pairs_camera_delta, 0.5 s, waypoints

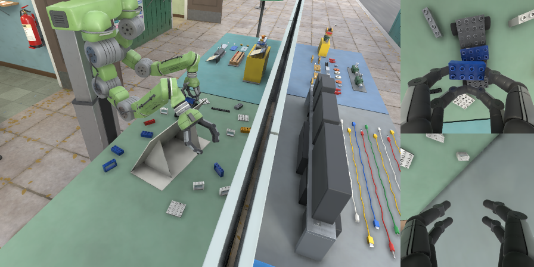R 25 43 932, 56 82 7, 80 -56 22, 60, tips 18 -38 146, 18 38 147, -18 38 147, -18 -38 147. L -55 -224 1571, -3 80 60, -86 -33 38, 56, tips 18 35 146, 18 -37 146, -18 -5 139, -18 5 139. Base. Camera 880, 5 -79 -61

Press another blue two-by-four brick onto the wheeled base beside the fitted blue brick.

R: position x=+1 y=+0 z=+0 grip=-1 thumb thumb_x=+0 thumb_y=+0 thumb_z=+0 index index_x=+0 index_y=+0 index_z=+0 middle middle_x=+0 middle_y=+0 middle_z=+0 ring ring_x=+0 ring_y=+0 ring_z=+0 | L: position x=-22 y=+3 z=+20 rotation rx=+0.6 ry=-8.4 rz=-5.7 grip=-15 thumb thumb_x=+0 thumb_y=-40 thumb_z=-15 index index_x=+0 index_y=+55 index_z=-25 middle middle_x=+0 middle_y=+21 middle_z=-12 ring ring_x=+0 ring_y=-21 ring_z=-12 | base forward=+0 left=+0 turn_left=+0.0
